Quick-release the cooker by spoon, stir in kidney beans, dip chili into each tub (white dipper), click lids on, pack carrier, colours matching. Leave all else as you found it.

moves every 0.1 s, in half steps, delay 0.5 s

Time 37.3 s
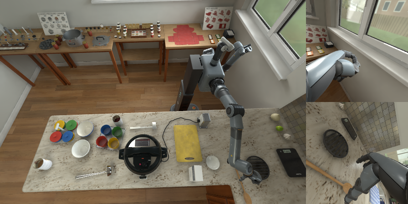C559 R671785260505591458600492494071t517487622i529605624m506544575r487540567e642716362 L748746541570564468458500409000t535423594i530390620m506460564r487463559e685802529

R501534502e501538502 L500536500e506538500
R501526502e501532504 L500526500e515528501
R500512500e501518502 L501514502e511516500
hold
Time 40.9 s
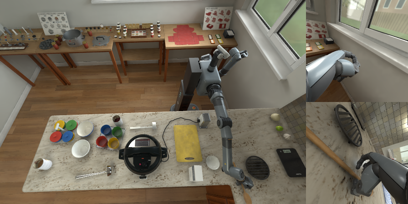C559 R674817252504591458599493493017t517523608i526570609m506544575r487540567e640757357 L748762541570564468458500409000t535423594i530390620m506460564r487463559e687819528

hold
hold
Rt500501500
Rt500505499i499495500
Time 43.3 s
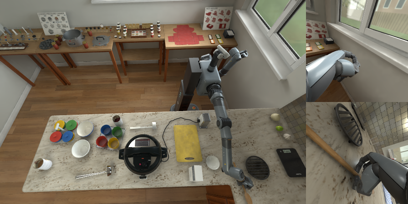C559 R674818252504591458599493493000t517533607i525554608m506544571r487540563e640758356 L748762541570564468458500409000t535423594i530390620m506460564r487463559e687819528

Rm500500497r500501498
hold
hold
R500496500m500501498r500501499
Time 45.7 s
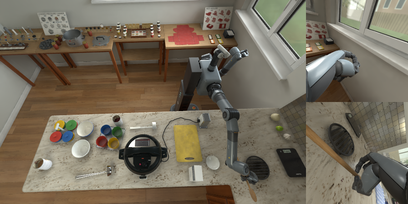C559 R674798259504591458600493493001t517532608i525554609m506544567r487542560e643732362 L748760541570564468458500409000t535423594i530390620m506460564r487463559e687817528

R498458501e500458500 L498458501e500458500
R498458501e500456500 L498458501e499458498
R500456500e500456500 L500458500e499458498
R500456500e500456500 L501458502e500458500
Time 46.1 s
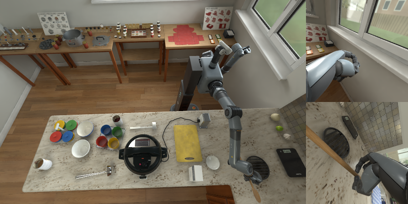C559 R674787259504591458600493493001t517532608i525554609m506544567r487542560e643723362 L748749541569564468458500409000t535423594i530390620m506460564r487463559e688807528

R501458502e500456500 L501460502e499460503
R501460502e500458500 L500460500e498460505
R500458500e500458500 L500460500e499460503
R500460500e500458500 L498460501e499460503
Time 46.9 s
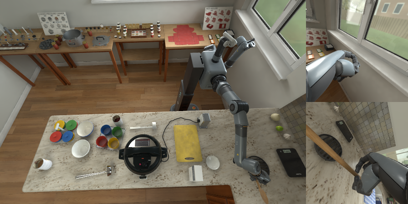C559 R674769259504591458600493493001t517532608i525554609m506544567r487542560e643705362 L748731541570564468458500409000t535423594i530390620m506460564r487463559e688789528

R500488500e500486500
Re500498500
hold
hold
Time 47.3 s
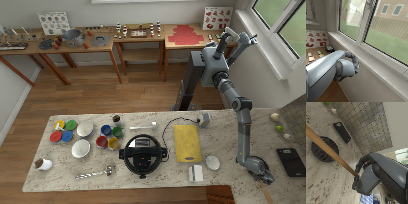C559 R674760259504591458600493493001t517532608i525554609m506544567r487542560e643696362 L748722541570564468458500409000t535423594i530390620m506460564r487463559e688780528

hold
L498498501
Lt503498500i501495498m500501505r500500501
Lt514492498i502486493m500498529r501503513
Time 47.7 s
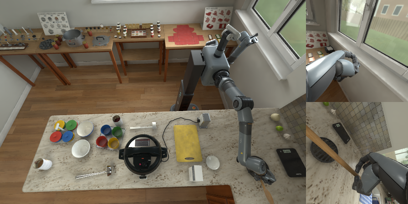C559 R674759259504591458600493493001t517532608i525554609m506544567r487542560e643692362 L748720541570564468458500409000t535423594i530390620m506460564r487463559e686777528

Lt520485492i503475483m500460558r500483549
Lt518480484i503475480m500402541r495431557
Lt509482482i502483485m500398508r491399525
Lt504490488i501492492r492418492
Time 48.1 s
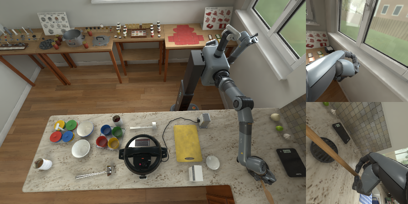C559 R674758259504591458600493493001t517532608i525554609m506544567r487542560e643692362 L748720541570564468458500409000t535423594i530390620m506460565r487463559e686777528

Lt499495495m500480488
Lt500499499i499506505m500498498
Lt502501501i497526514m500516508r501506503
Lt503503502i495548512m500540510r503528511
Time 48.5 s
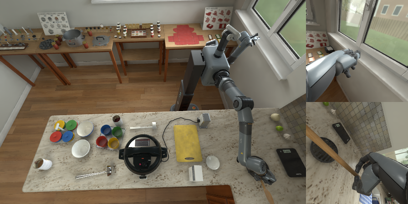C559 R674758259504591458600493493001t517532608i525554609m506544567r487542560e643692362 L748720541570564468458500409011t559405583i533362602m506393627r485422621e687777528

Lt504504502i495548501m500550502r504547506
Lt503503502m500538495r504543497
Lt503503502i499511496r502528491
Lt502502501i500505497m500507497
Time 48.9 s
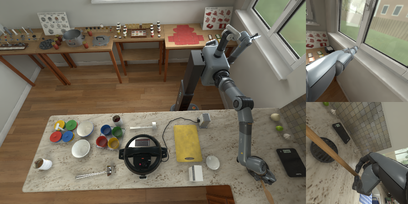C559 R674758259504591458600493493001t517532608i525554609m506544567r487542560e643692362 L748720541570564468458500409022t560398575i533363601m506356610r479363604e687777528

Lt502502501m500504497
R501500504 L501500497t501502501m500502498
R515500516504494500500 L505502468507508495500e490512525
R530500534510484498500 L509506434514518491500e482520554
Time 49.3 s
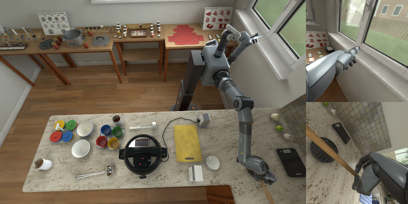C559 R674758259504591458600493493001t517532608i525554609m506544567r487542560e643692362 L748720541570564468458500409000t565403578i528415607m506410614r484414610e687777528

R544512549518476495500 L511510417517524489500e477520547
R553530561522472496500 L512510414515524490500e479516523
R559540565522472496500m500500501 L514510411515524488500e480514510
R561542565524470495500t500503499i500496498m500499500 L513510410517524487500
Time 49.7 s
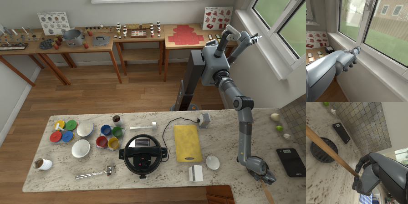C559 R674759260504591459600493494001t517532608i525554609m506544567r487542560e643692362 L748720540570564468458500409000t567405579i527419604m506415611r484421606e687777528

R559540565524470495500i500496497m500500499r500500499 L510510413517524487500
R557538566524470495500t501505498i500495497m500500498r500501498 L507510416514524486500e494504524
R558532568523470493500m500501498 L504508419511524485500e506496551
R557530571521470494500t501506498i499494496m500501498r500501498 L500510421511524485500e517486562
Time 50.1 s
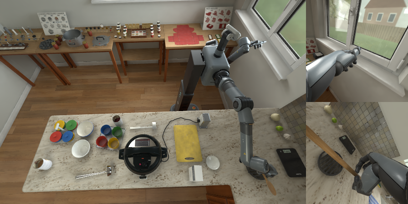C559 R685763272512595472599491511001t517532608i525554609m506544567r487542560e643693362 L750722522569563464444515418000t567405579i527419604m506415611r484421606e683780537

R558524574521472492500 L494510423511524485500e511488547
R557520577522472491500t501505499i500495497m500500499 L492510424511524483500e503496525
R555512578522472491500t502505498i500494496m500500499 L489510425508524482500e491506510
R553508578521472492500 L484512425508524482500e485510501
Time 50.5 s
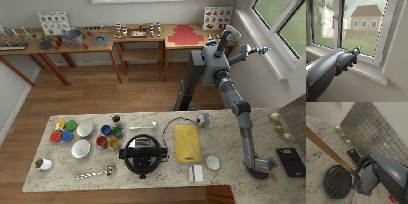C559 R698772286520598492594484530000t517533608i525554609m506544566r487542558e643701359 L752724503569560460433530432000t567405579i527419604m506415611r484421606e680782539

R551500583520472490500 L479510427506524481500
R550494588519474488500t501505498 L476510430506524481500
R547488591519474488500 L474512433506524481500
R546484594519474488500 L474512433506524481500
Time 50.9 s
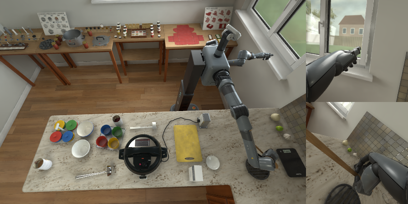C559 R711777303525596512584473546000t517533608i525554609m506545564r486543557e645710357 L751726485568556453427544447000t567405579i527419604m506415611r484421606e682780549

R544482594520474490500 L476512432504524481500e505494513
R542480593522474490500 L474512433504526481500e509492514
R540478594522476491500 L474512433506526483500e512492508
R537478597522476491500i499495497 L473510433507526485500e513492501
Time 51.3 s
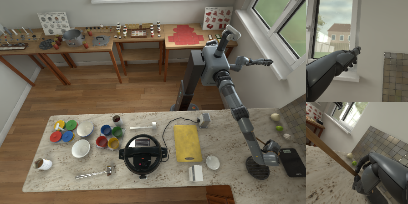C559 R722777322527591531571460557000t517533608i525554609m506545563r486543557e648714357 L746728469567549444427557462000t567405579i527419604m506415611r484421606e680781549

R532476597521478494500t501504499 L471510434507526485500e515490499
R526476597522478496500t501503499i500496497 L471510436507526485500e516490496
R524474598525478497500t501502499i500497498 L471510436508526486500e519488495
R522474598525478499500m500500501r500500501 L471510436508528488500e522486491
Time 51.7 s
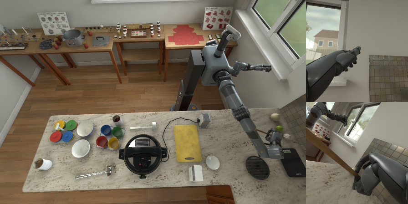C559 R732773343526583549556446563000t517533608i525554609m506545563r486543557e650715357 L740730454562542434430568478000t567405579i527419604m506415611r484421606e681781552

R521474601523478500500m500499502r500499502 L471510436508528488500e524484489
R519472602523478500500m500499503 L470510437508528488500e527482486
R517472601524478502500r500499502 L468510437509528490500e528480483
R515472601524478502500 L468510437509528490500e529478480
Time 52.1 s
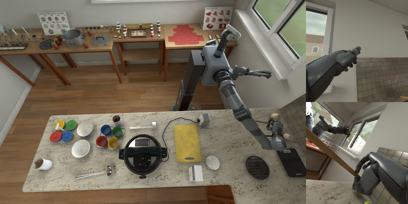C559 R738767364519573566543434561001t517533608i525554609m506545563r486543557e653716357 L734732439554540426436577495000t567405579i527419604m506415611r484421606e684779551

R516472603526478501500m500500501 L470510437509528490500
R517472602526480501500 L470510437509528490500e536466478
R517472602524480502500 L470508439511528489500e540460476
R516474599522480502500 L471508440512526491500e534464472
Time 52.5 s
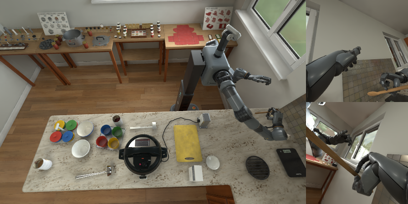C559 R742761387507560580533423555000t517532608i525554609m506544566r487542559e657720358 L727735425541541418444582512000t567405579i527419604m506415611r484421606e689775548

R510482565516486503500 L481506462507516495500e518478480
R502492523 L491502486
L496498500500502500500
hold
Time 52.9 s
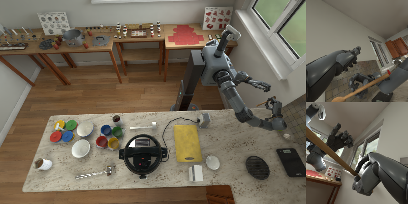C559 R745755409492544590526414544000t517532608i525554609m506544567r487542560e663727360 L719737411527544414455584529000t567405579i527419604m506415611r484421606e696770543

hold
hold
hold
L503500501
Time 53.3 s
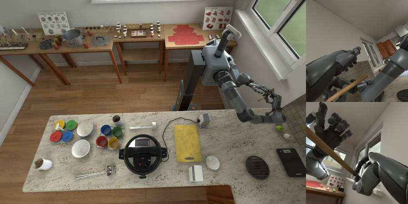C559 R747752420484535592524411538000t517532608i525554609m506544567r487542560e670733362 L716738404520547414461584537000t567405579i527419604m506415611r484421606e701764539

hold
L501500502
hold
hold
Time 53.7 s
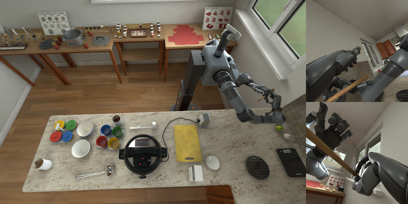C559 R746752420484535592524411538000t517532608i525554609m506544567r487542560e669732362 L716738404520547414461584537000t567405579i527419604m506415611r484421606e701764539

hold
L501518480493504498500
L502538461488508496500i500506496m500507495r500506495
L503548456490508495500
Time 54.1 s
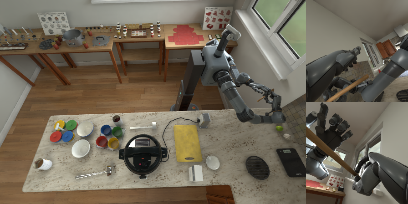C559 R746752420484535592524411538000t517532608i525554609m506544567r487542560e669732362 L716738404520547414461584537000t567405579i527419604m506415611r484421606e701764539

L498544462492506497500i500502500m500502500r500502500e410564444
L499528479e449532468
Le501500497
Le531480514
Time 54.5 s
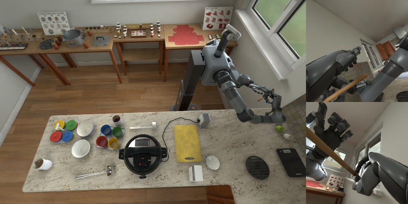C559 R746752420484535592524411538000t517532608i525554609m506544567r487542560e669732362 L716741402519544412462586535000t567405579i527419604m506415611r484421605e698767538

Le546470519
Le555460520
L500498500498500501500e559452520
Le560444518
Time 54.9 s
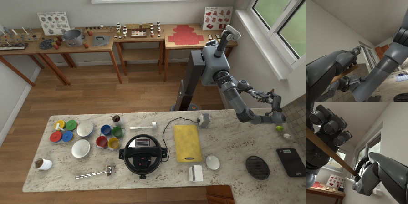C559 R746752420484535592524411538000t517532608i525554609m506544567r487542560e669733362 L716748395517539410465588532000t567405579i527423603m506419609r485425604e682779527

Li500503499m500503498r500503498e559438514
L499510498i500504497m500505497r500505497e536456505
L495526493t499499500i500505497m500505497r500505497e509486496
L493526492t497498499i500504498m500505498r500504498e497504493
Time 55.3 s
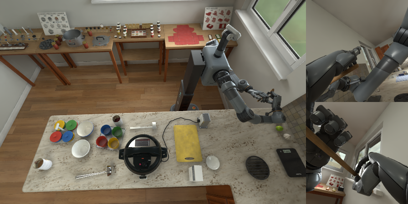C559 R746752420484535592524411538000t517532608i525554609m506544567r487542560e669733362 L717748395517539410465588532000t567405579i527423603m506419610r485425604e691774531

L496512495t499500500m500502499e497504497
Lt501501500m500502499r500502499e499502498
Li500503498m500503498r500503498
Li499510491m500511490r501511491
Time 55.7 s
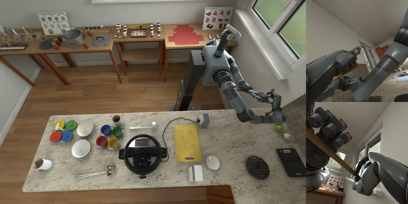C559 R747752420484535592524411538000t517532608i525554609m506544567r487542560e669732362 L717750395517539409465588531000t567405579i527426601m506423607r485428602e702762534

Lm500511490r501510490
Li499509491m500510490r501509490
Li500507490m500508489r500507489
Li500506490m500507489r500506489
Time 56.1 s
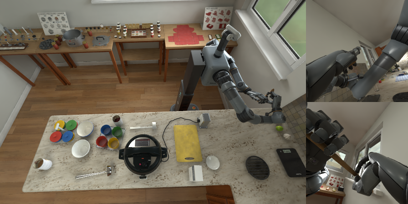C559 R746752420484535592524411538000t517532608i525554609m506544567r487542560e669733362 L716752394516539409465588532000t566405579i526429600m506427605r485432600e701763533

Li500506490m500507489r500506489
Li500506489m500507488r500506488
Li500506489m500506488r500506488
Li500500501m500500501r500500501
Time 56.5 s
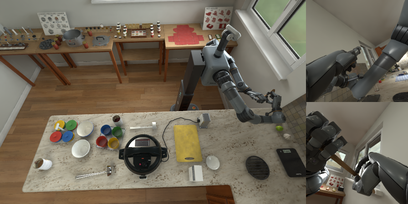C559 R746752420484535592524411538000t517532608i525554608m506544567r487542560e669733362 L716752394516539409465588532000t567405579i526441589m506440593r486444588e701763533

Lt499499500i500499500m500499500r500499500
Lt497498500i500500499m500500499r500500499
Lt496498499i500500498m500500498r500500499
Lt496498499i500500498m500500497r500500498
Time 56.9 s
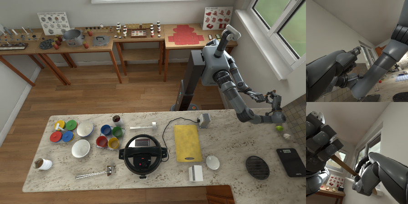C559 R746752420484535592524411538000t517532608i525554608m506544567r487542560e669733362 L716752394516539409465588532000t567405579i525449574m506449577r486452572e701763533

Lt496498499i500500498m500500497r500500498
Lt496498499i500500497m500500496r500500497
Lt496498499i500500497m500500496r500500497
Li500500497
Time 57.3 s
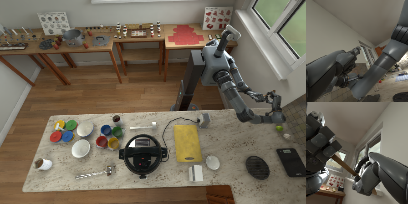C559 R746752420484535592524411538001t517532608i525554608m506544567r487542560e669733362 L716752394516539409465588532000t565404579i525450572m506450575r486453570e701763533

Lm500500498r500500498
Lt498500500r500500499
hold
Lt502501501i500500499m500500499
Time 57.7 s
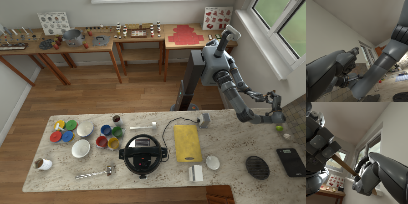C559 R746752420484535592524411538001t517532608i525554608m506544567r487542560e669733362 L716752394516539409465588532000t560402578i525449570m506449571r486453568e701763533

Lt505502501r500500499
Lt506502501i500500498m500500498r500500498
Lt504502501i500500498m500500498
Lt501501500
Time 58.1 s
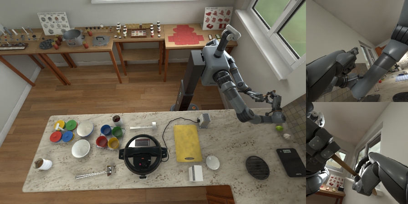C559 R746752420484535592524411538001t517532608i525554608m506544567r487542560e669733362 L716752394516539409465588532000t558401578i525450568m506449569r486452565e701763533

L498498501
hold
Lt499499500i500500498m500500498r500500498
Lt497498500
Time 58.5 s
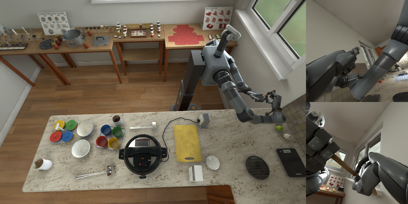C559 R746752420484535592524411538001t517532608i525554608m506544567r487542560e669733362 L716752394516539409465588532000t563403579i525450566m506450567r486452564e701763533

Lt496498499i500500498m500500498
Rt500502500i500498499 Lt498499499i500500498m500500498r500500498
Rt500501500i500499500 Lt501501500m500500498
Rt500499500i500501500 Lt505502501i500500498m500500498
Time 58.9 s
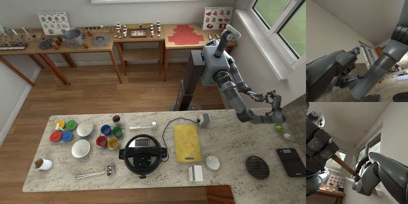C559 R746752420484535592524411538001t517532608i525554608m506544567r487542560e669733362 L716752394516539409465588532000t563404579i525450566m506450566r486452563e701763533

Rt500498500i500502500 Lt505502501i500500499m500500499
Rt500497500i500503500
Rt500496500i500506500m500500501r500500501 Lm500499499
Rt500492500i501511500m500500504r500499504 Li500499499
